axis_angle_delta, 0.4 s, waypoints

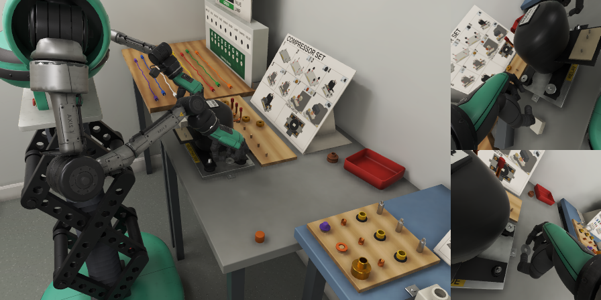R 386 -198 858, 1 0 -100, 97 -25 1, 12, tips 17 28 107, 18 64 108, 6 45 64, -10 41 58, -22 41 53. L 367 110 876, 0 0 -100, -82 58 0, 20, tips 17 -23 107, 17 -71 108, 7 -44 74, -10 -40 66, -21 -39 59. Base. Camera 52 -1032 1485, 30 78 -55, 93 -36 -1

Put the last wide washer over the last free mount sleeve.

right position: -3.0 3.1 0.0; rotation: 0.01 0.02 1.00 3.9; gripper: 0.0; thumb: 0.0 0.3 -0.1; index: 0.0 -0.3 -0.1; middle: 0.0 0.0 0.0; ring: 0.0 0.0 0.0; little: 0.0 0.0 0.0
left position: 0.0 0.0 0.0; gripper: 2.0; thumb: 0.0 0.0 0.0; index: 0.0 0.0 0.0; middle: 0.0 0.0 0.0; ring: 0.0 0.0 0.0; little: 0.0 0.0 0.0
base: 0.0 0.0 0.0
